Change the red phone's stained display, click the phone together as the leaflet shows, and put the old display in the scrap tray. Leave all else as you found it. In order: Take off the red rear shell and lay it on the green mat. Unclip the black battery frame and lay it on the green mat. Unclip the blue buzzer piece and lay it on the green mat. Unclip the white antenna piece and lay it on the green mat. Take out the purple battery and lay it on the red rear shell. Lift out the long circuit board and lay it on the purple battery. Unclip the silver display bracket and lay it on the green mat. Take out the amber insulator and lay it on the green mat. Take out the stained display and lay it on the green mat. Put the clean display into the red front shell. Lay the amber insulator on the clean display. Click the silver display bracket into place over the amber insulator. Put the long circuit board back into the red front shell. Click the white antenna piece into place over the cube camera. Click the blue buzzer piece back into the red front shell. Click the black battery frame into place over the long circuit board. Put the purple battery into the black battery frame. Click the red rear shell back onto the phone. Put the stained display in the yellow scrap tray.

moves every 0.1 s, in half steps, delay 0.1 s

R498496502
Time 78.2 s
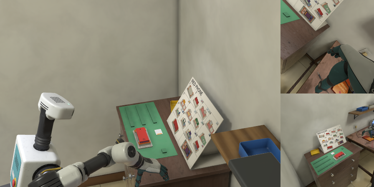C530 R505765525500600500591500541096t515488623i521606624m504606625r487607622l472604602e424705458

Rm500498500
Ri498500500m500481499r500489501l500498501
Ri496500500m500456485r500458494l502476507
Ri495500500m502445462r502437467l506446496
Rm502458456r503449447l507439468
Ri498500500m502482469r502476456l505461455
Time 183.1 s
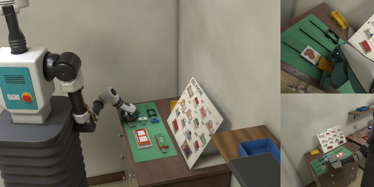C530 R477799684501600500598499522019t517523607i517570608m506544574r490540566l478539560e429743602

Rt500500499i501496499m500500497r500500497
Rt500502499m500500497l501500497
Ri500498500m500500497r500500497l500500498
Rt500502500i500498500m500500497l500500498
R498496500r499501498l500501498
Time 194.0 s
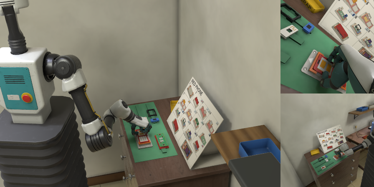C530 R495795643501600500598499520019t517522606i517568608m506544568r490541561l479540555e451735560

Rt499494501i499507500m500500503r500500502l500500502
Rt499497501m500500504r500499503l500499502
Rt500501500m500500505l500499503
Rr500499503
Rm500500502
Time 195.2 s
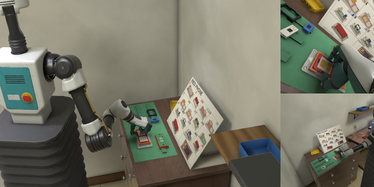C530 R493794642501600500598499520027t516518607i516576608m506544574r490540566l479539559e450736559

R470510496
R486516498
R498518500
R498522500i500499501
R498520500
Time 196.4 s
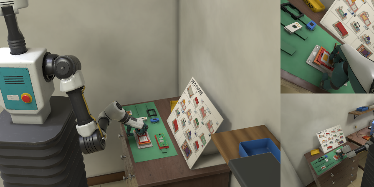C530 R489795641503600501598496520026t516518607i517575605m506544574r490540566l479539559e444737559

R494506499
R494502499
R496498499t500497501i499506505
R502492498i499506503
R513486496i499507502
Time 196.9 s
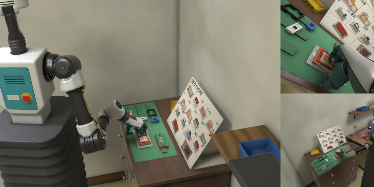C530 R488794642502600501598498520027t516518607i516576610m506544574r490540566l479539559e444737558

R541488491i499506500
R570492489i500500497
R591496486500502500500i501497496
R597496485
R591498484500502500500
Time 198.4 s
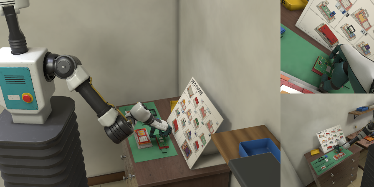C530 R520796635501600500598499519031t516515608i516579608m506544574r490540566l479539559e474721556

hold
R500500502
R500498502500502500500
hold
R498498502
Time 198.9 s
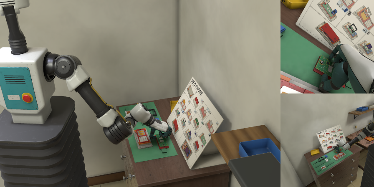C530 R520798636501600500598499518031t516515608i516579608m506544574r490540566l479539559e472723557

Rt501504499i501494500
Rt501512499i501488500
hold
Rt500502499i500497499
Ri501496498
Rt500503498i501494497m500500497r500500497l500500498
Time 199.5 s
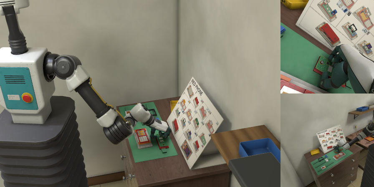C530 R520797636501600500598499518023t516520608i516573609m506544574r490540566l479539559e472723558

hold
Rt500506498i501493497m500500497r500500497l500500497
Rt500507498i501492497m500500497r500500497
Rm500500497r500500497l501501498
Rt500508498i502491497m500500497r500500497l501501498
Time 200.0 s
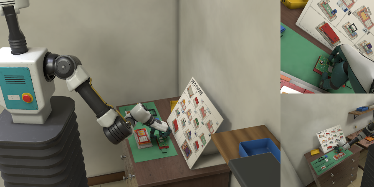C530 R520798636501600500598499518024t517520607i516572608m506544571r490540563l479539557e472723558

R498496502
R496484501m500500497r500500497l500500498
R492472503
R479464507m500500497r500501498l500500498
R462464511
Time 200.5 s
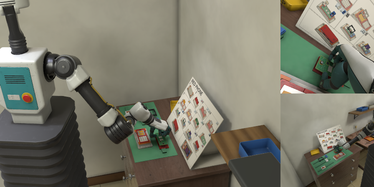C530 R519795636501600500598499518024t517520607i517572608m506544566r491540558l479540553e474721557

R450474516500498500500
R443490517m500501498r499501499l500501499
R441498518498498500500
R441498518
R441498520500498500500r500501499l500501499
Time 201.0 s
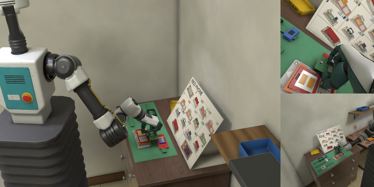C530 R508790639501600501598499519024t517520607i517572608m506544563r490541557l479541552e466726556

R443500519
R458508513
R475516509
R489512505
hold
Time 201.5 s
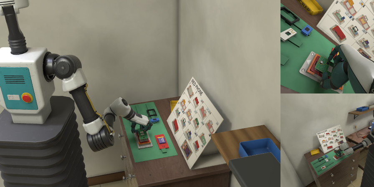C530 R495792643501600500598499520024t516520607i517572608m506545562r490542556l478542551e452735559

hold
R498502500500496500500
R498506500500492500500
R498508500
R498506502
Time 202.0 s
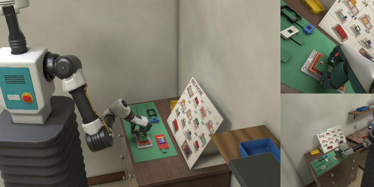C530 R494794643501600500597499523024t516520607i517572608m506545562r490542556l478542551e452735559

R498504502t501507498i501493497r500501500
R500502502t500504499i500496499m500500501
Rt500501500i500498500m500500501r499500500
Rt500499500i500501500m500500499r500499500
Rt499497500i500503500m500500499
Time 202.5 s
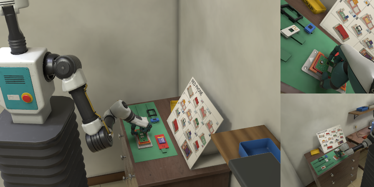C530 R494795643501600501597499523024t516520607i517572608m506545563r490543556l478542551e452735559

R498502500t498495501i499505500
Rt499493502i499507500m500499505r500499504l500498504
R498498502t500497501i499504500m500499509l500499503
Rm500499509r500499507l501498506
Rt500502499m500500506r500499505l500500503
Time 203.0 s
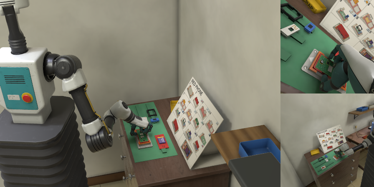C530 R494795643501600500597499523033t515513608i516579608m506544567r490541559l478540553e451735559

Rm500500504r500499504l500500503
Rr500500502l500500502
Rr500500502
hold
R498496502l501500501
R499488504
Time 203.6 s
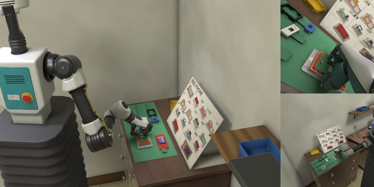C530 R494795643501600501597499523031t515515607i516579608m506543574r490540566l478540558e451735559

R499480510t500499501i499501501
R500478534500502500500l500499501
R502482561500506500500
R503488585498508500500i500500501
R501494597498510500500
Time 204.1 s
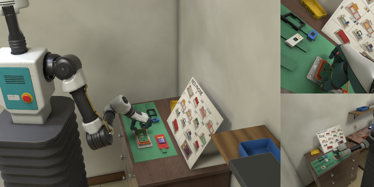C530 R495791651501600501598499520033t515514608i515580609m506543574r490540566l479539560e451737565

R500496603500512500500
R503498599500512498500
R502502591500510498500
R502508577500508500500
R500514548
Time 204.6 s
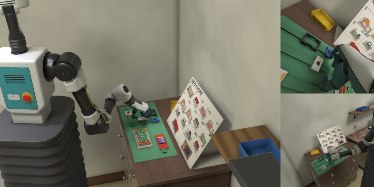C530 R496792677501600500599499511033t515514608i515580610m506543574r490540566l479539560e444741595

R499516520
R498512502
hold
hold
hold
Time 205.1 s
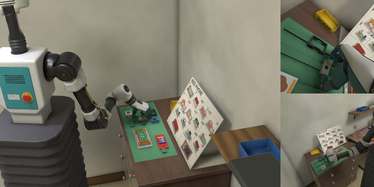C530 R496795681501600500600499510033t515514608i515580610m506543574r490540566l479539560e443740603

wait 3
R500494500
hold
R498496500
hold
hold
R498502498
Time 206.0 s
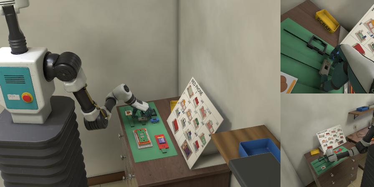C530 R496795681501600500600499510033t515514608i515580610m506543574r490540566l479539560e443740603

R498508498
R498510500
R498504500
R498500500
Rt501504498i501495498
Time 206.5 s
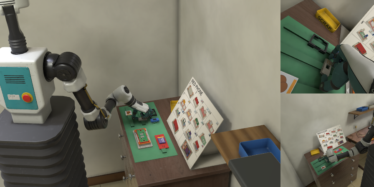C530 R496797681501600500600499510033t515514608i515580610m506543574r490540566l479539560e442740603

Rt501505498
hold
Rt501505499i501495499
Rt500502500i500497499
Rt500503499i500496498m500500498r500500498l500501498
